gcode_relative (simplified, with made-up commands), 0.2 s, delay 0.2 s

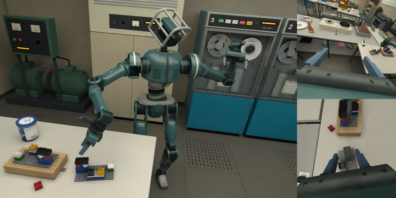R 542 -514 156, -2 -53 -85, -100 5 -1, 52. L 330 356 513, 80 -42 -43, -45 -89 3, 110. Base. Camera 1333 -388 818, -87 20 -44, 19 98 7

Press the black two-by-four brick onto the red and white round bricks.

G4 P0
